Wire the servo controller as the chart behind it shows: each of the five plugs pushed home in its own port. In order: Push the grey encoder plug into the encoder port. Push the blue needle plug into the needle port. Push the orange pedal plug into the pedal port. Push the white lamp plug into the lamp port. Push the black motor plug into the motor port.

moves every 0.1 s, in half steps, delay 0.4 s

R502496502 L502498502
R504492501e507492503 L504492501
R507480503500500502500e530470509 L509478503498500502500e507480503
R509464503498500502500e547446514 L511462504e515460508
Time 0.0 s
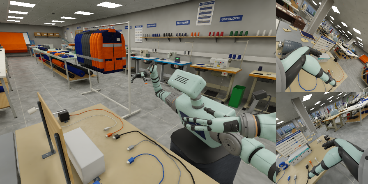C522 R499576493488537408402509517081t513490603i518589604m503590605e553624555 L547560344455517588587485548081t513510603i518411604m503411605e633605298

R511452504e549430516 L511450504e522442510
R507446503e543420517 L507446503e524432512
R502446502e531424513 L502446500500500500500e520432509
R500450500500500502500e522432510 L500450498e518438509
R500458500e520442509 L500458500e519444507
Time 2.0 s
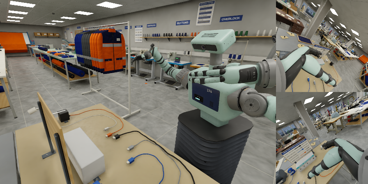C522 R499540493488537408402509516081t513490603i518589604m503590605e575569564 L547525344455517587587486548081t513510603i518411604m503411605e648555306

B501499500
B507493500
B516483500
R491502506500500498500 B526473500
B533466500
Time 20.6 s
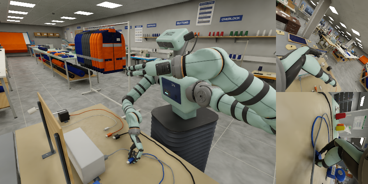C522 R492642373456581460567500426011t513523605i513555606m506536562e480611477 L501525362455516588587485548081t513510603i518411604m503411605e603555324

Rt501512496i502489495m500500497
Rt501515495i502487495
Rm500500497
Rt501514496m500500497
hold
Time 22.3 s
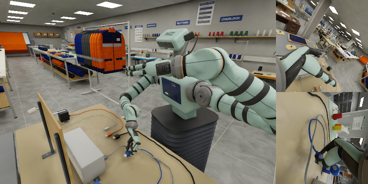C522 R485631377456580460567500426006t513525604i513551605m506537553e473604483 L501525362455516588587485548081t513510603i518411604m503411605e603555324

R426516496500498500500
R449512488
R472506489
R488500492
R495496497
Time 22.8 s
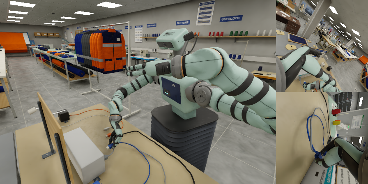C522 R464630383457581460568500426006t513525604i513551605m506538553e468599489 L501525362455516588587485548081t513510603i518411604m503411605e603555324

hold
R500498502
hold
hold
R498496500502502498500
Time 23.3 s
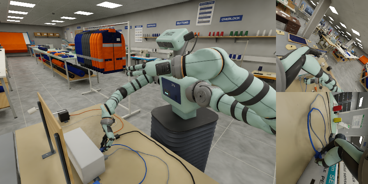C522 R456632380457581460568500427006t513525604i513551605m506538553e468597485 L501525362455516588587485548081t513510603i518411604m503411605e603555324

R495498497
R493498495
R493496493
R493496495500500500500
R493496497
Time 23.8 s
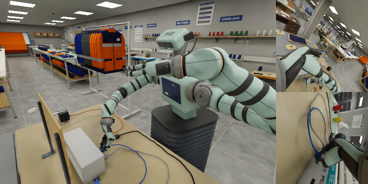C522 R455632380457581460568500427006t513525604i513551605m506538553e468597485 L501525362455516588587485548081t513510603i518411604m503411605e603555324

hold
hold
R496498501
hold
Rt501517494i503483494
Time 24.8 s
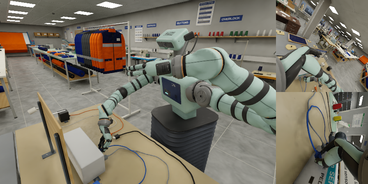C522 R453632378458582461568500426006t514526604i513551605m506538553e468596482 L501525362455516588587485548081t513510603i518411604m503411605e603555324

R480502491
R485502494
hold
hold
R492500499498506498500t501529485i506468482
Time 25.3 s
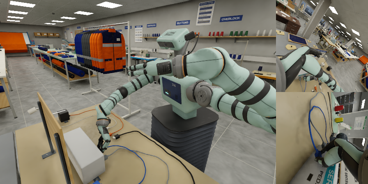C522 R451632376458582461571503430004t516529603i513552605m506538553e469594478 L502525362455516588587485548081t513510603i518411604m503411605e603555324

R498500502495512495500t500511496i502488496
R503500504495510497500t500499500i500501500
R505500503i500501500
R507498503t501499500i500502500
R509494505t501499500i500502500
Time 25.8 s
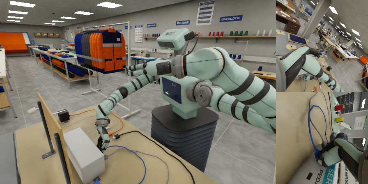C522 R451632376458582461571503429004t516529603i514552605m506538553e469595478 L502525362455516588587485548081t513510603i518411604m503411605e603555324

R510480510t501495500i500505500m500500502
R510466521t499488500i499510500m500499505
R512458549500498500500t498486501i499510500
R515460579t497491501m499500505
R516472597500498498500m499500505
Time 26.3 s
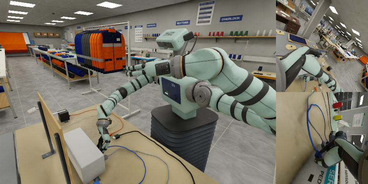C522 R452632377457582461567500426009t515525604i514555605m506538553e468596481 L501525362455516588587485548081t513510603i518411604m503411605e603555324

R515486603500498498500
R514496605m500500503
R511504604500498500500
R508510598
R507514588502496498500
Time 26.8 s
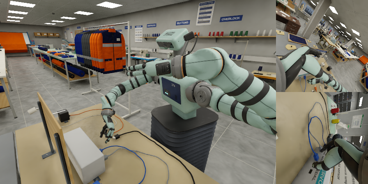C522 R456623395458582460568500427027t513512605i513566606m505537560e464594502 L501525362455516588587485548081t513510603i518411604m503411605e603555324

R505516564
R502514538
R501510520
R501504508
R503500504
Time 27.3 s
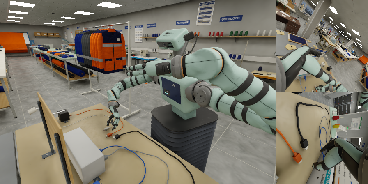C522 R459625418458581460569500428027t513512605i513566606m505537562e466593523 L501525362455516588587485548081t513510603i518411604m503411605e603555324

hold
hold
hold
R495510495t500505500i500495500
R490526490
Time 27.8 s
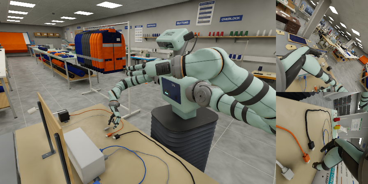C522 R459628424459582460570500428027t513512605i513566606m505537562e468594528 L501525362455516588587485548081t513510603i518411604m503411605e603555324

R487544486500502500500t500505500i500495500e511536482
R487556486t500505500i500494500
R493548493500502502500t500505500i500494500
R498528500t500505500i500494500
R500512502t500505500i500494500
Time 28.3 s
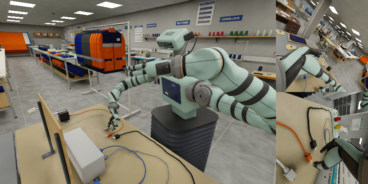C522 R457632422459582460570500428021t513516605i513562606m505537562e469596527 L501525362455516588587485548081t513510603i518411604m503411605e603555324

Rt500505500i500494500
Rt500505500i500494500
Rt500505500i501493500
Rt500503499i501496499
Rt500508497i501491496m500500499
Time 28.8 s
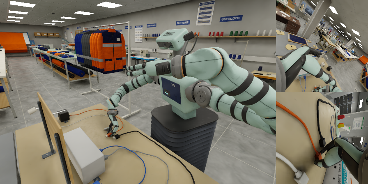C522 R456642420458582461569500428009t513523605i513553606m505537562e471602524 L501525362455516588587485548081t513510603i518411604m503411605e603555324

Rt501514495i502487494m500500497
Rt501515496i502487495
Rt501515496m500500497
Rm500500497
R502494502i502487495
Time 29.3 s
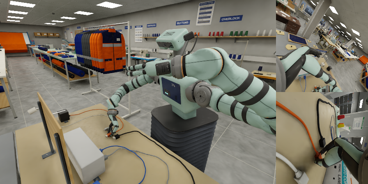C522 R456642420458582461569500428007t513524605i513550605m505537562e471602524 L501525362455516588587485548081t513510603i518411604m503411605e603555324

R502484502m500500497
R504470497
R503450483
R504440465m500500498
R501450445
R496468430
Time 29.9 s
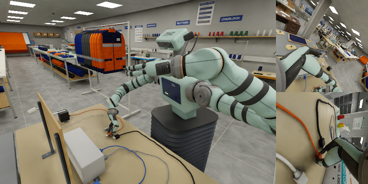C522 R456640420458582461569501428006t513525604i513550605m505537557e471602524 L501525362455516588587485548081t513510603i518411604m503411605e603555324

R491486422498502500500t502514496m500501498
R483500424
R476510431
R472516442
R475512462
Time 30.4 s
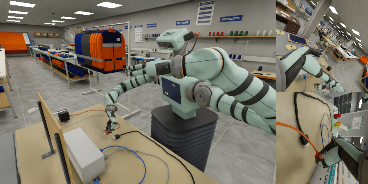C522 R455629408458582461569500428006t513525605i513550605m505537554e466597512 L501525362455516588587485548081t513510603i518411604m503411605e603555324

R483506481
R488500492
R495498497
hold
hold
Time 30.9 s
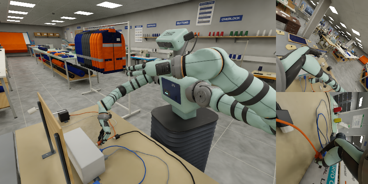C522 R449632391458582461569500427007t513525605i513550605m505538553e466597494 L501525362455516588587485548081t513510603i518411604m503411605e603555324

hold
R496498501502502500500
R494498499504504497500
R493496497
R493496495
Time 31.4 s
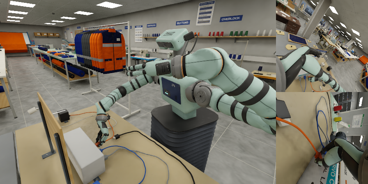C522 R447632389458582461568500427007t513525605i513550605m505538553e466597492 L501525362455516588587485548081t513510603i518411604m503411605e603555324

R491496495
R493496497
R496498499
R496498501
hold
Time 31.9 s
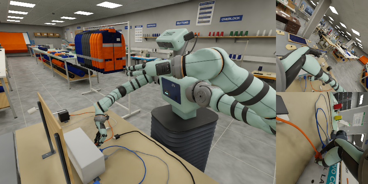C522 R445633388458583463567500426007t513525605i513550605m505538553e466596490 L501525362455516588587485548081t513510603i518411604m503411605e603555324

hold
R492498499502498502500t500518494i503483494
R488498498503494504500t502531486i506472485m500499501
R485498496503494504500t505540476i509463474
R483498495503494504500i509462473
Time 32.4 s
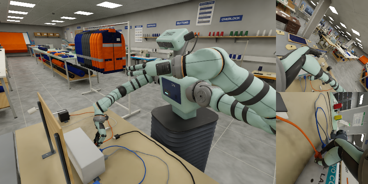C522 R445632387458583463567500426007t514525605i513550605m505538553e466596489 L501525362455516588587485548081t513510603i518411604m503411605e603555324

R483500493t504539476i509461472
R480500491t502538477m500501499
Rt502536478
Rt502537477i509459472
hold
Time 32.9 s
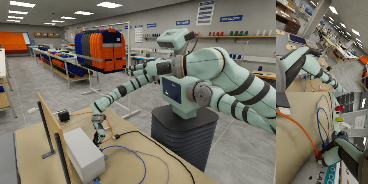C522 R442632386459583462571504430003t516529603i513552605m505537554e466594485 L502525362455516588587485548081t513510603i518411604m503411605e603555324

hold
R494500499498508498500t501529485i506466481
R500500500495512497500t500511496i502487496
R504500501495510497500t501500500i500501500
R507500503t501500500i499502500
R507498503t501500500i499503500
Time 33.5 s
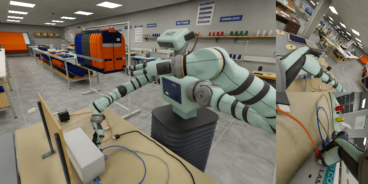C522 R442632386459583463571503430004t517529603i514552606m505538553e467594485 L502525362455516588587485548081t513510603i518411604m503411605e603555324

R507494505t501500499i500503500
R508482509t500496499i500505500m500500501
R509468519t499493500i500506500m500499504
R514460544t497492501m500500505
R516460570498498500500t497495501m500500505
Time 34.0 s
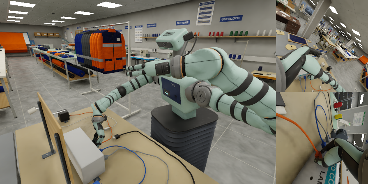C522 R443632386458583463567501426009t516525604i513555606m505538553e466595487 L501525362455516588587485548081t513510603i518411604m503411605e603555324

R516470584t498499500m500500505
R516482593i499500500m500499504
R514492595m500499503
R514498595
R512502595500498498500m500500501
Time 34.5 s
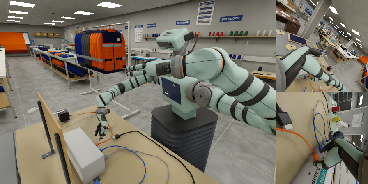C522 R446624397458582462567501426020t513517605i513561606m505538558e464593498 L501525362455516588587485548081t513510603i518411604m503411605e603555324

R512506593
R509512590
R507514580500500500500
R506512558
R504512536
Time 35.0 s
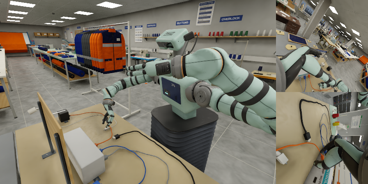C522 R450623422458582461568500426018t513518604i512561606m505537562e466592523 L501525362455516588587485548081t513510603i518411604m503411605e603555324

R501508518
R499504508
hold
hold
hold
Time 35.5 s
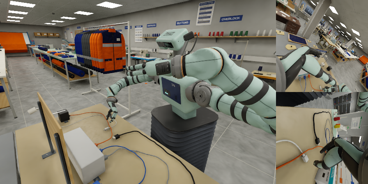C522 R452627438458582461568500427018t513518604i512561606m505537562e472591540 L501525362455516588587485548081t513510603i518411604m503411605e603555324

R497510494
R490526488
R487544484
R487556484
R492546491
R498530498
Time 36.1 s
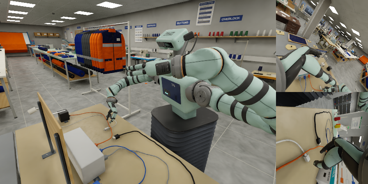C522 R451629438458582461568500427018t513518604i512561606m505537562e473592540 L501525362455516588587485548081t513510603i518411604m503411605e603555324

hold
R502500502
hold
hold
Rt499502500i500495499
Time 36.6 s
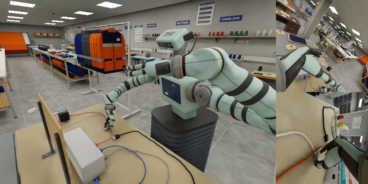C522 R448641435459582461568500427018t513518604i512561606m505537562e474599535 L501525362455516588587485548081t513510603i518411604m503411605e603555324

Rt499504500i500493499
Ri500494500
Rt500504500i500496500
Rt500503500i500496500
Rt501503500i501495500
Rt500503500i500495500
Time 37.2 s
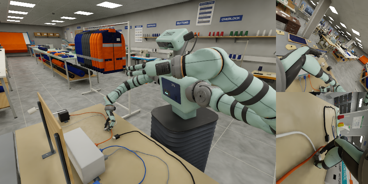C522 R448642435458582461568500427015t512520604i512557605m505537562e474599535 L501525362455516588587485548081t513510603i518411604m503411605e603555324

Rt500504500i500495500
Ri501495500
Rt500501500i500498499
Rt501506498i501493497m500500499
Rt501511496i502489495m500500497
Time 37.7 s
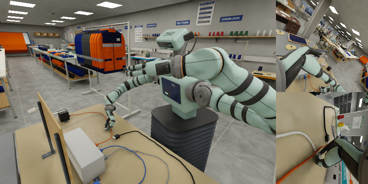C522 R448642435458582461568500427006t513525604i513550605m505537562e474599535 L501525362455516588587485548081t513510603i518411604m503411605e603555324

Rt501513496i502488495
Rt501513496i502488496m500500497
Rm500500497
hold
Rm500500497
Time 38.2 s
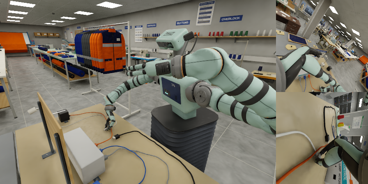C522 R448642435458582461568500427004t513526604i513548605m505537561e474599535 L501525362455516588587485548081t513510603i518411604m503411605e603555324

hold
R502482500
R503466495m500500498
R502448475
R500440453
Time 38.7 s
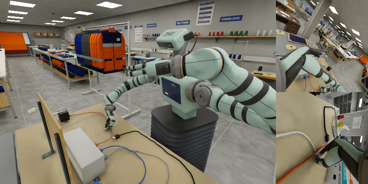C522 R448642435458582461568500427004t513526604i513547605m506537556e474599535 L501525362455516588587485548081t513510603i518411604m503411605e603555324

R497452432500498500500m500501498
R492470418
R487486413
R483500414500500500500
R477510423
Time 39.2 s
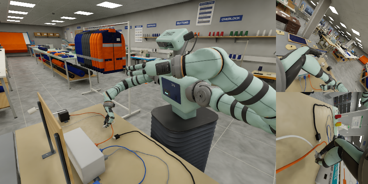C522 R448631427458582461568500427004t513526604i513547605m506537554e470595531 L501525362455516588587485548081t513510603i518411604m503411605e603555324

R471516436498498500500
R474512456
R480506475
R488500490
R496498499
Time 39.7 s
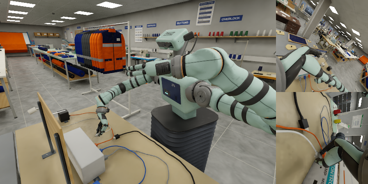C522 R442630404460583461569500428004t513526604i513547605m506538553e465596508 L501525362455516588587485548081t513510603i518411604m503411605e603555324

R498498500
hold
hold
hold
R498496500504502497500
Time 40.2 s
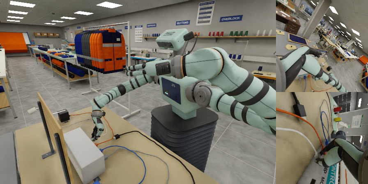C522 R438632398460582460569499428004t513526604i513547605m506538553e465596499 L501525362455516588587485548081t513510603i518411604m503411605e603555324

R493496497506504497500
R491496493
R491496493
R491496495
R493496497
hold
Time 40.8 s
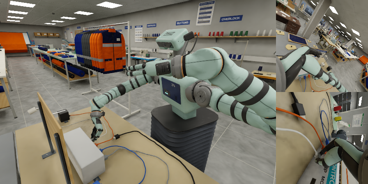C522 R437632397460584463568500427004t513526604i513547605m506538553e465595496 L501525362455516588587485548081t513510603i518411604m503411605e603555324

R496498501
hold
hold
R494498499502498502500t502517494i503484493m500500501
R488498498502494502500t504529486i506473484m500499501
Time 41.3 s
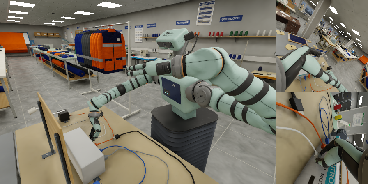C522 R435632396460584463568500427004t513526604i513547605m506538553e465595494 L501525362455516588587485548081t513510603i518411604m503411605e603555324

R485498496502494502500t505538477i508464473
R485498494503494504500
R482500491i508463473
R480500491m500501499
Ri508462472
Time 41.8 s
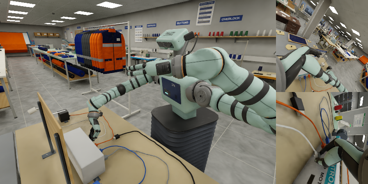C522 R434632396461584463570501428003t514527604i515547605m506538553e465594493 L501525362455516588587485548081t513510603i518411604m503411605e603555324

R487500496
hold
hold
R494500499498508498500t501527487i506468481
R500500502495512497500t500510497i501488496
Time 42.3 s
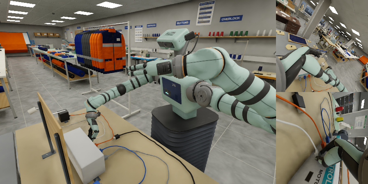C522 R433632395461584463572503431001t517530602i514550605m506538553e465593489 L502525362455516588587485548081t513510603i518411604m503411605e603555324

R505500503495510497500t500499500i500501500
R505498503i500502500
R507498503t501499499i500502500
R509494503i500502500
R511482506t501496500i500506500m500500501
R518468513498500500500t499489501i499511500m500499505
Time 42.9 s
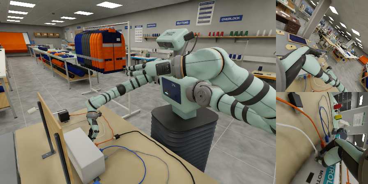C522 R433632395461584464568500427003t516528603i514550606m506538553e465594492 L501525362455516588587485548081t513510603i518411604m503411605e603555324

R537460528498500502500t497486502i499510500m500498506
R560458543t497491501m500499506
R574468552498500500500t498497501m500500505
R578484556498500500500t499501500
R580496555
